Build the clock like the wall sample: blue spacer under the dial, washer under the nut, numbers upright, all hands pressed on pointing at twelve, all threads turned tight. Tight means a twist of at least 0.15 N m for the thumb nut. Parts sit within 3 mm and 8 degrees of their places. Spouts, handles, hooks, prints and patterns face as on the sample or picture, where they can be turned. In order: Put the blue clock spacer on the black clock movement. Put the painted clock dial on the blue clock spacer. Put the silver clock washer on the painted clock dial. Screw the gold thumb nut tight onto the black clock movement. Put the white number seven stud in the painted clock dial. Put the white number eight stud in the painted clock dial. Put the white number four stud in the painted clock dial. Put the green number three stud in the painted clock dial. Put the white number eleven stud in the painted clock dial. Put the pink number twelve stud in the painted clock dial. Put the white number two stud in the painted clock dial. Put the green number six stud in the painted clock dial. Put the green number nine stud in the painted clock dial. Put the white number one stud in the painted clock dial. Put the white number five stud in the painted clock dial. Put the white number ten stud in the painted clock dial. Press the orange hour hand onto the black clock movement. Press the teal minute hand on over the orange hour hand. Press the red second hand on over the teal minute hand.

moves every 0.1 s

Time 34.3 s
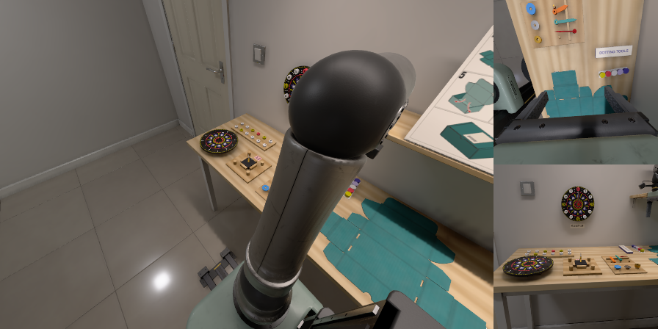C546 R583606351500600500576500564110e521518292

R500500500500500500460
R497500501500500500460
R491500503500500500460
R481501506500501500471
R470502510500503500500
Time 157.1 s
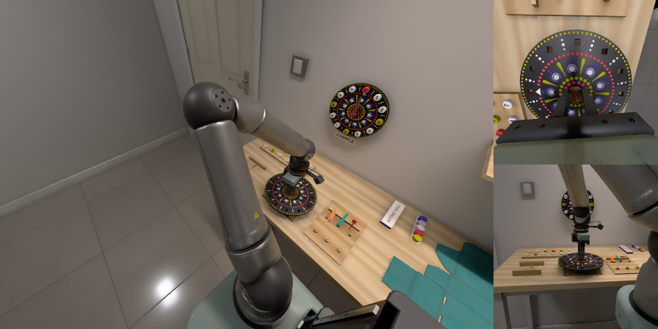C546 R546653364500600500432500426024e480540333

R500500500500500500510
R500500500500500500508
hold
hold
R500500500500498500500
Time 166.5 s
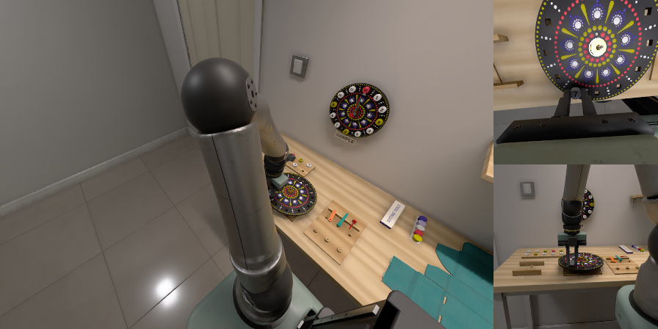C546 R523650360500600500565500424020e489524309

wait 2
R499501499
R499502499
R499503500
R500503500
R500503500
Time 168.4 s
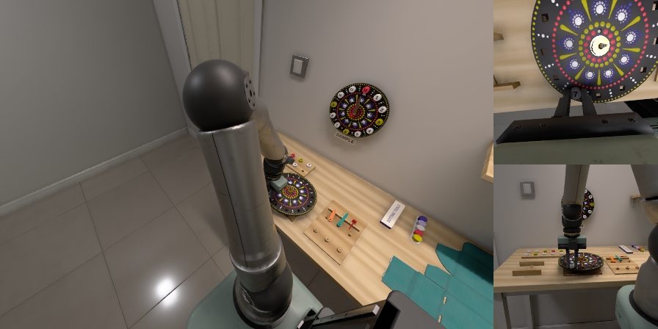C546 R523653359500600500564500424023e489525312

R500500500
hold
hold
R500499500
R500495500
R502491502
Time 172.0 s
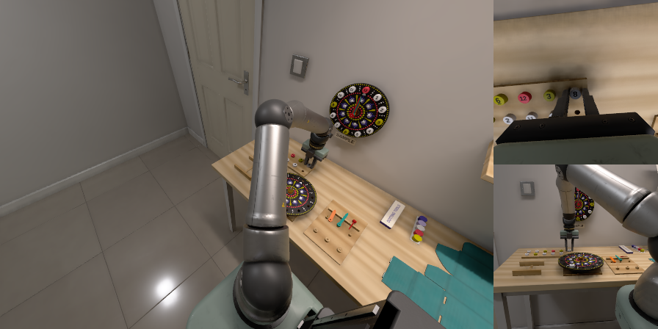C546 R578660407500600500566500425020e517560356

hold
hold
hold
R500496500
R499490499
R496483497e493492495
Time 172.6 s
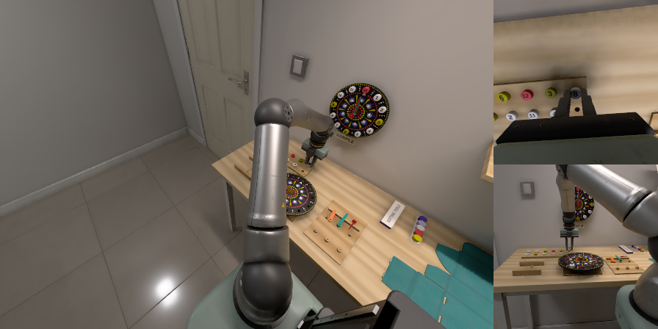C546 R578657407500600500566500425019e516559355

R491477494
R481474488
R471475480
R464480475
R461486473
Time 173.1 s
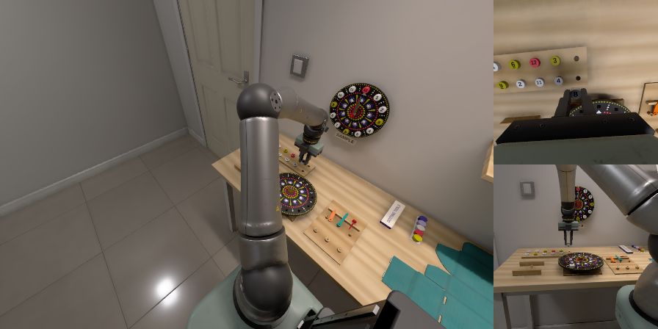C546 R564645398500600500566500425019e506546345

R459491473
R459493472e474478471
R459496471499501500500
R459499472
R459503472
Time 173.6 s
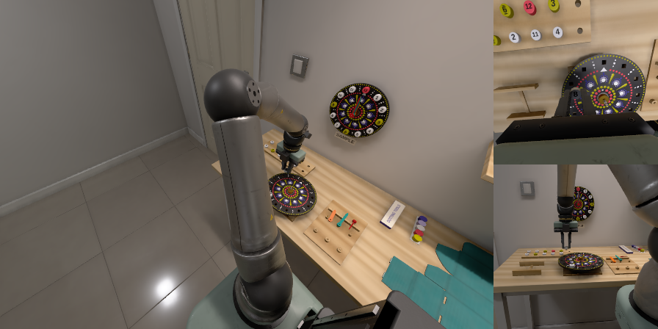C546 R541643382500600500565500424019e492533328

R459506472
R464509475500501500500
R470512480
R481513487
R491511494
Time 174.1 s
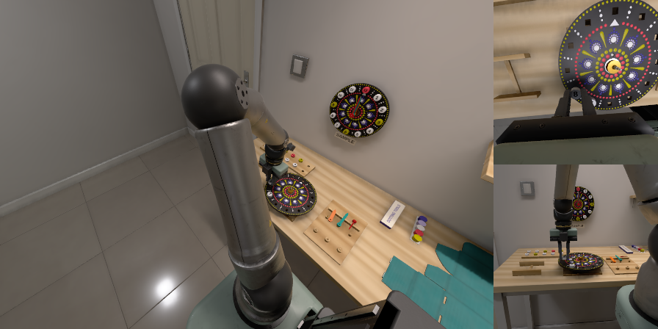C546 R525648372500600500564500423019e487528317

R497508498
R499505500
hold
hold
R500500500
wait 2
R500502500499500501500
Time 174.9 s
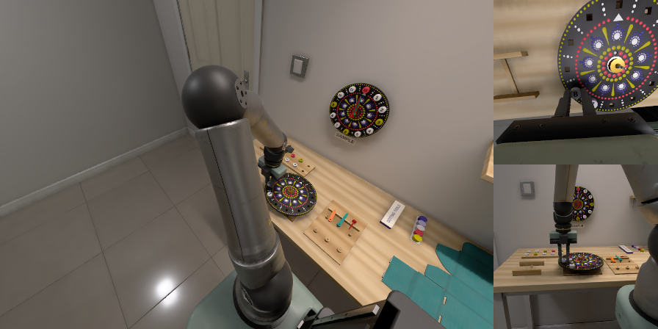C546 R524650371500600500564500424019e486529318

R500503500498500501500
R500504500
R500504499
hold
hold
R500504500
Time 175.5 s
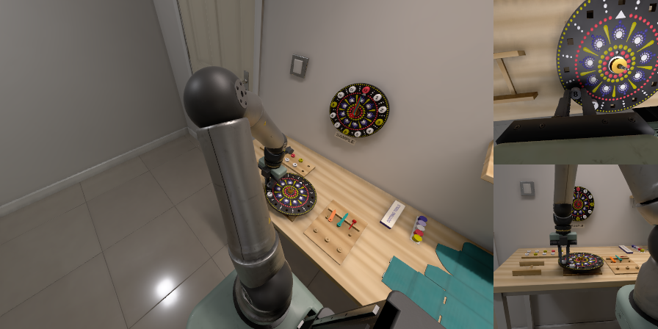C546 R524652371499600498565499424019e486530320

R500508500
R501509500
R501508500
hold
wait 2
R501504500
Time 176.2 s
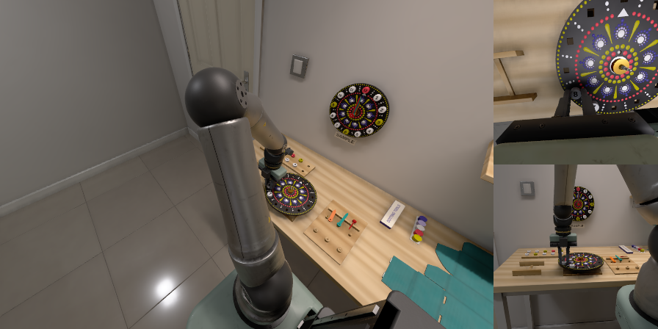C546 R524653371499600498565499424019e486531322

R501501500500500500512
hold
hold
hold
R499499500
R500495500
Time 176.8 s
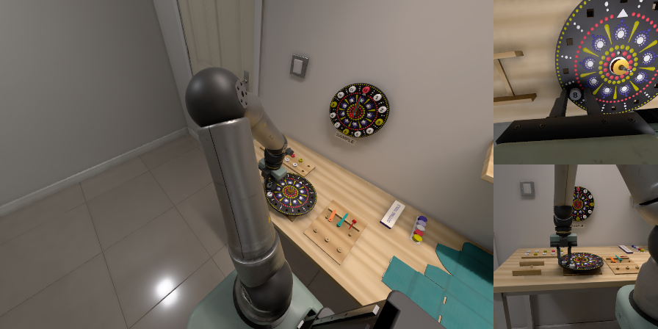C546 R524653371499600498565499424031e486531321

R502490502
R509488510e499501502
R517489519500499500500
R527492528
R534495535
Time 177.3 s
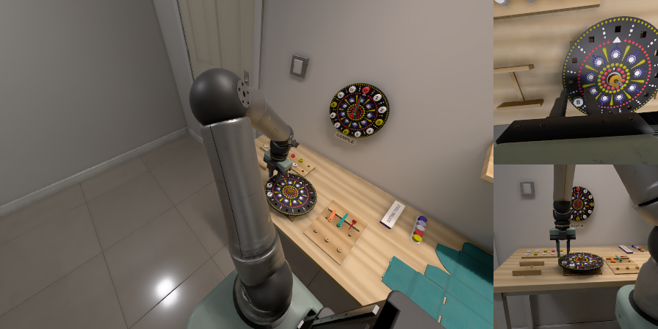C546 R532648379499600498565499424031e488532325

R536499538501500500500
R536501538
R536502538501499499500
R535505537
R532509533e519527529
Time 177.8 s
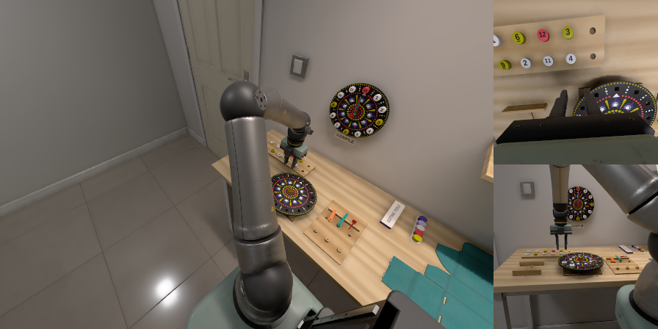C546 R552649400500600499566499425031e498545343

R528512529501500500500e518526525
R518512519e513519517
R509511510e507511509
R503508504e502505504
R501505501
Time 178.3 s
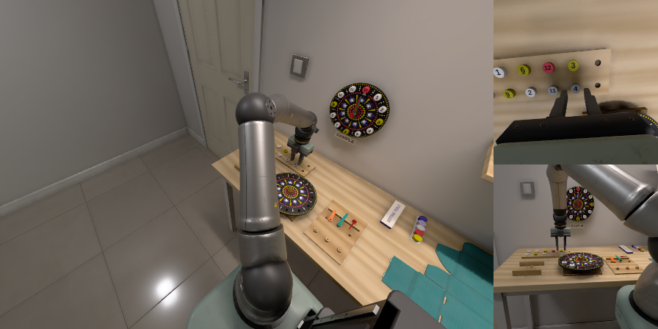C546 R561654409500600499566500425031e504554352

R500502499501500500500
hold
hold
hold
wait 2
R500505501
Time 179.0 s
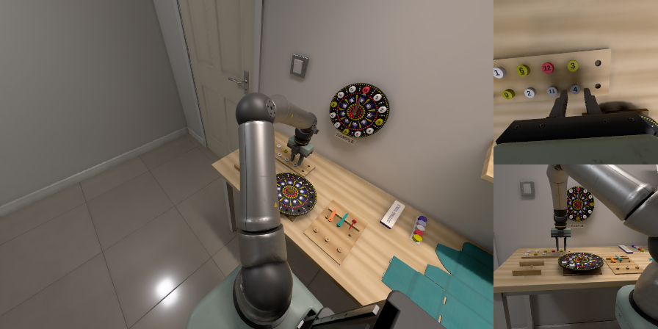C546 R561655409500600500566500425031e504554352

R500510501
R500512500
R500510500
R500506501
R500503500
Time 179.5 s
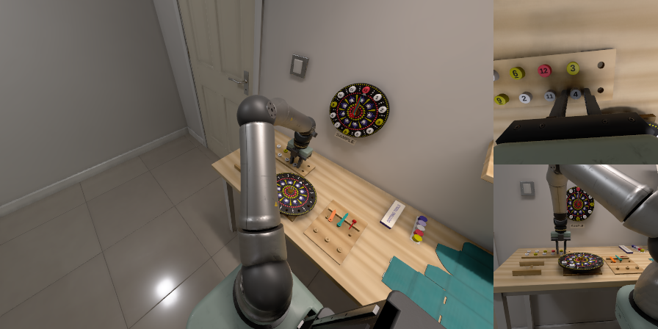C546 R561660409500600500566500425031e505556354

hold
R500500500
R500499500500500500469
R500500500
hold
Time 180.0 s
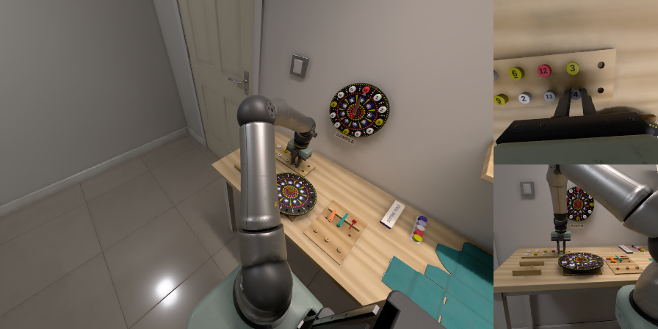C546 R561660409500600500566500425020e505556354

hold
R500499500
R500495500
R500490499
R499482495
R498475489
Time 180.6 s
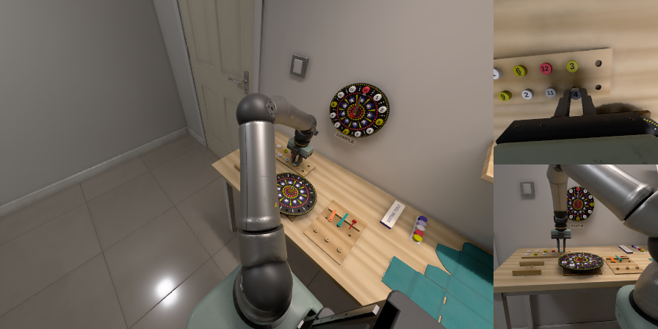C546 R561656408500600500566500425020e505554351

R496473475
R495475461
R493480454
R493486451e490472467
R493491449
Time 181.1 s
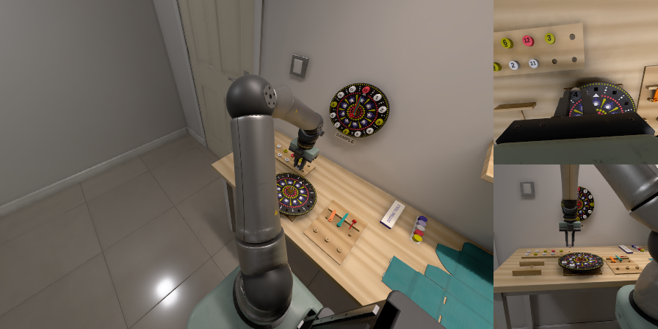C546 R557643387500600501566501425020e500537335

R493494449499501500500
R493496448
R492499448
R492503448
R493506450
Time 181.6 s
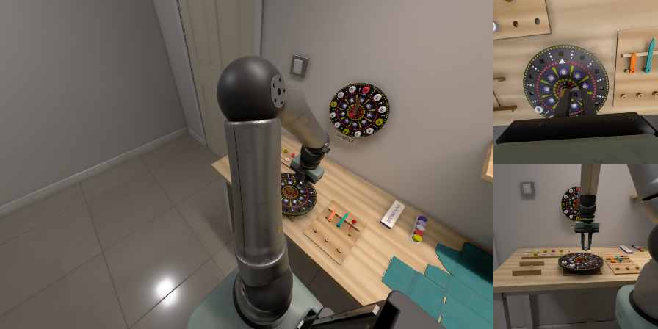C546 R553642358500600501565501424020e500524314

R494509455
R494513461
R496513475499501500500
R499512488
R500509496
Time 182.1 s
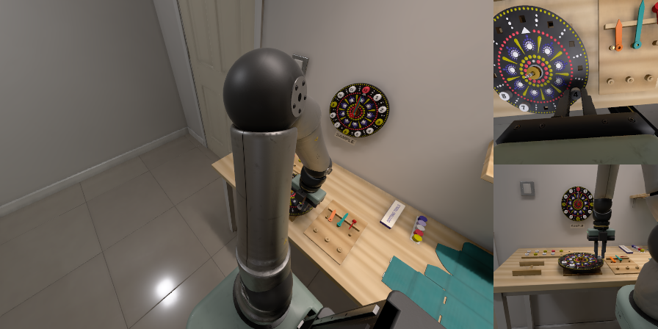C546 R550649341500600500565500424020e504521306

R500505499
R500502500
hold
hold
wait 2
R500502501502500501500
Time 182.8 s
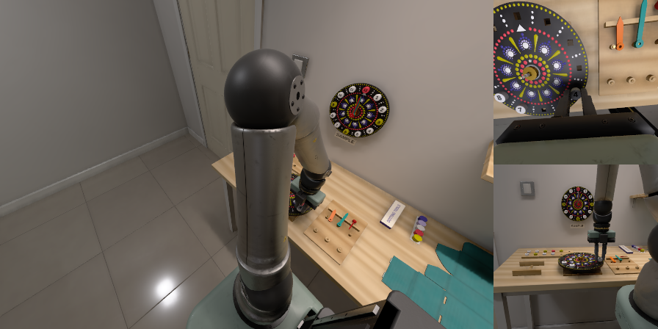C546 R550650341500600500565500424020e504521307

R500504501503499501500
R500505500
R499504500
hold
R500501500
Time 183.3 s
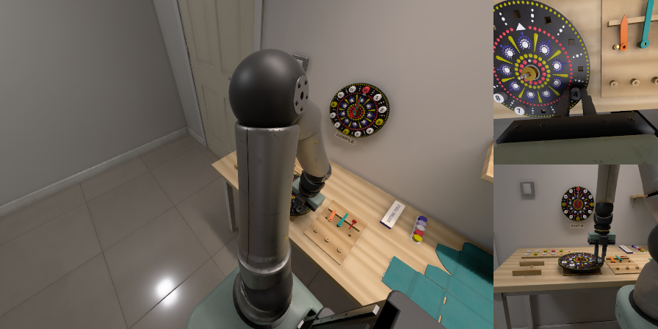C546 R550652341499600502565502424020e505522308

hold
hold
R500504500
R500507500
R500508500
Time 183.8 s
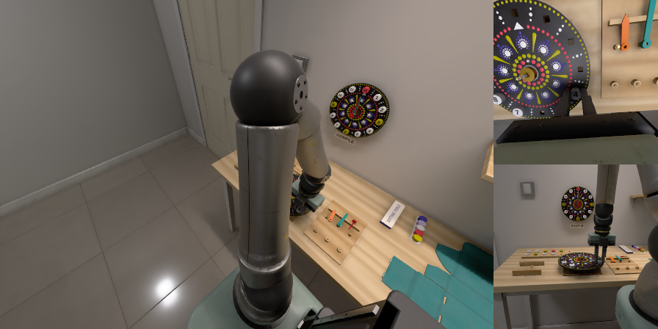C546 R550653341499600502565502424020e505522309

R500507500
R500506501
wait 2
R500504501
R500501501500500500511
hold
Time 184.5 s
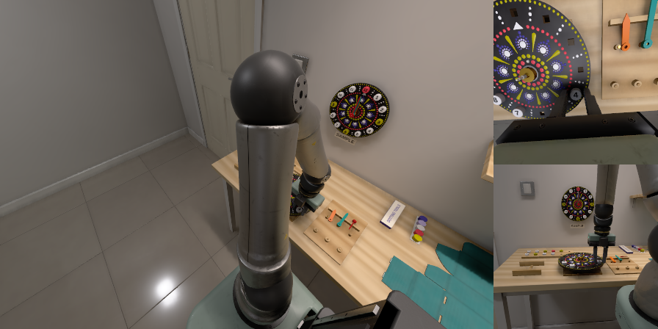C546 R550653341499600502565503424031e505522310

hold
hold
R500499500
R500495500
R500489501
R501481506
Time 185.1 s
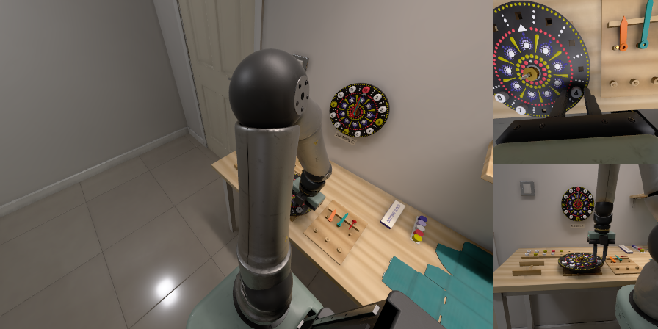C546 R550650342499600502565503424031e505521307

R503475515
R507475528e492501503
R510478540
R512483548
R513488550
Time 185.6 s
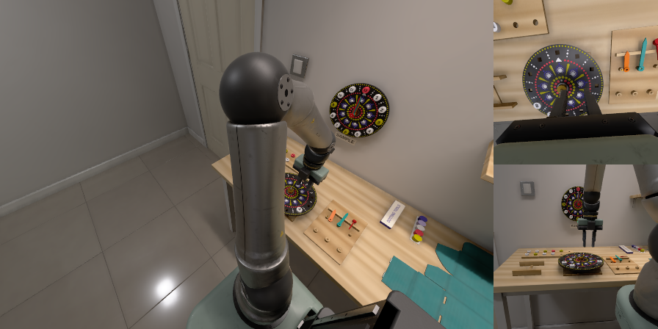C546 R555638361499600502565502424031e501523312

R513494551499500500500
R513497551
R513500551500499499500
R513502551
R512506551
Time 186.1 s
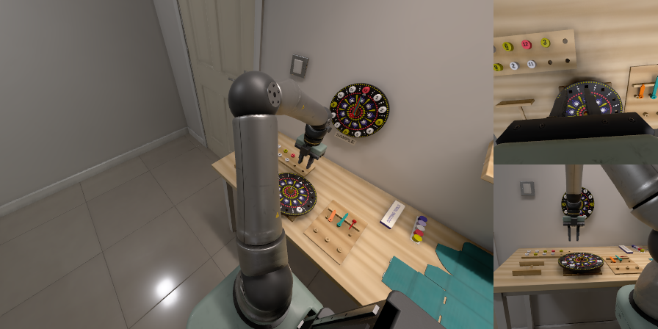C546 R563638390500600500566501425031e502536334

R513509550
R513514549e511535536
R512519547500500499500
R510525539
R508528529
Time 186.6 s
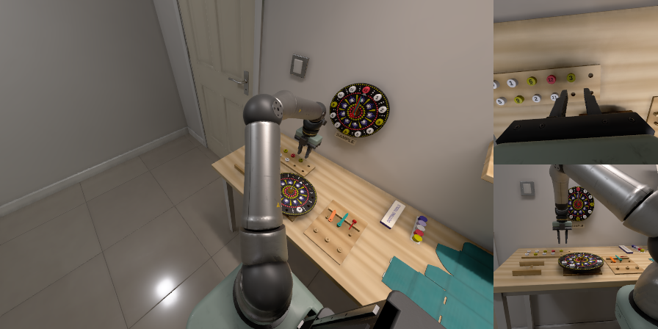C546 R569648414500600499566500425031e509555353

R505523517
R501516507
R500510502
R501506501
hold
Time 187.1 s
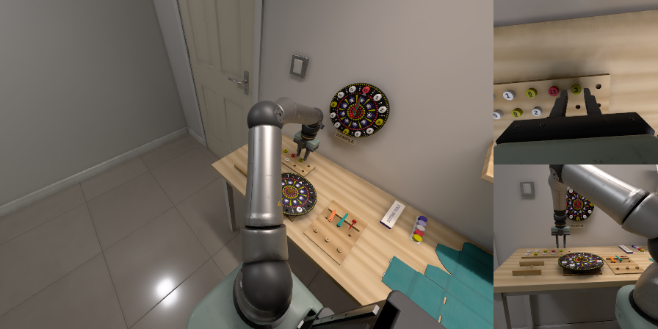C546 R570655417500600500566500425031e512562357

hold
hold
R500505499
R500510499
R500512500
R500511500
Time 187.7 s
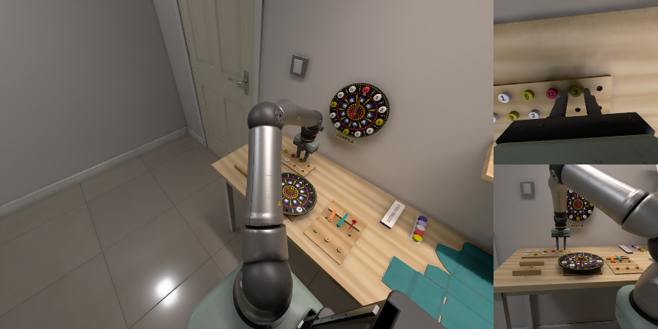C546 R570658417500600500566500425031e512563358

R500507500
hold
hold
R500500500500500500469
hold
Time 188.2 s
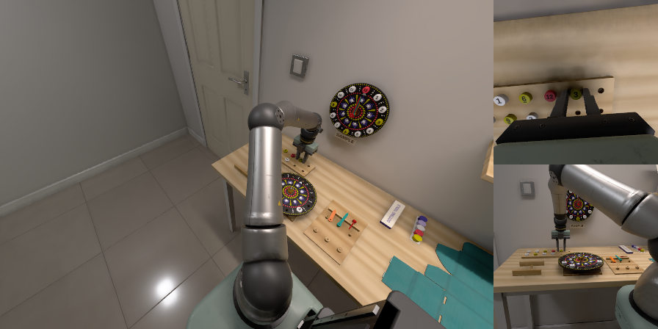C546 R570660417500600500566500425020e512564358

hold
hold
R500497500
R500493500
R500485497
R499477491
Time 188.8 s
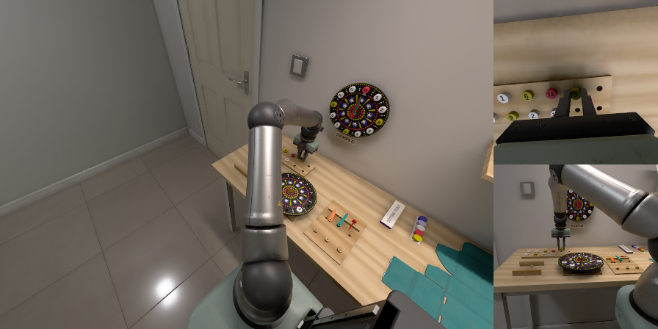C546 R570657417500600500566500425019e512562357

R498473480
R496473466
R495477455e486466473
R494483450e487468471
R494489448e490469469
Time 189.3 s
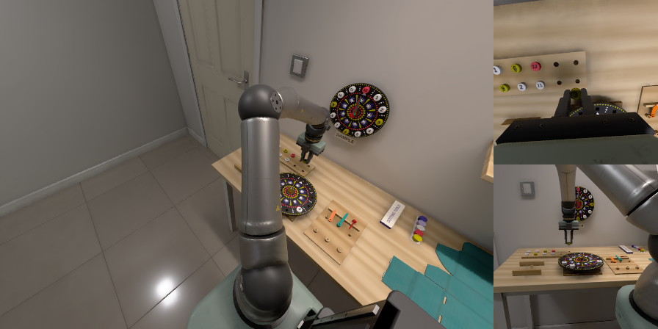C546 R568644397500600501566500425019e506545344

R494492446e493471468
R493495447
R493498447499501500500
R494501447
R494504447
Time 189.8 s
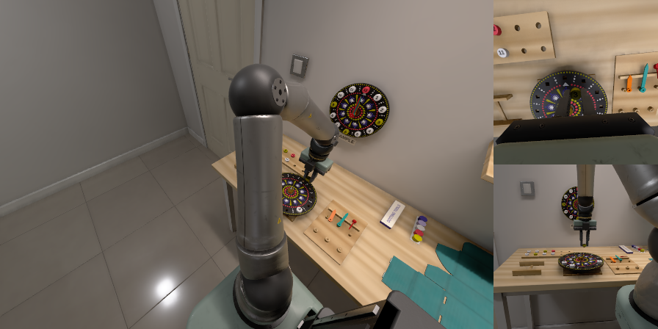C546 R564642368500600501565500424019e503530325

R494508449
R495512455
R496514467
R498513481
R499511492
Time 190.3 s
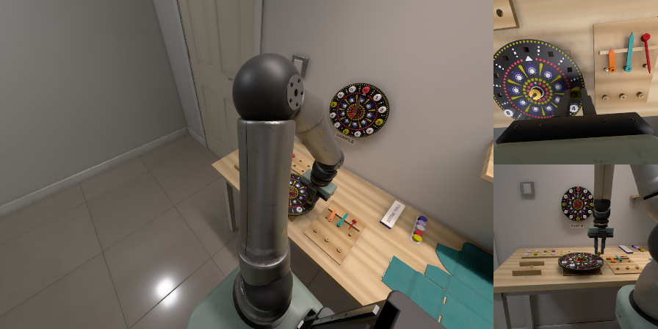C546 R561648347500600500565500424019e506524315

R500508498
R500504500
R500501500
hold
hold
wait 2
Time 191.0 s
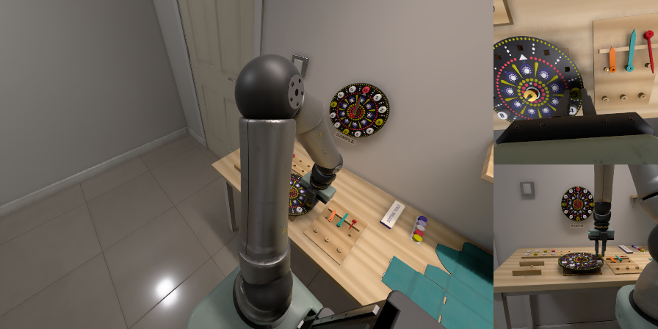C546 R561650346500600500565500424019e506525316

R500502501501500500500
R500503501502501500500
R500504500
R500504500
R500503500
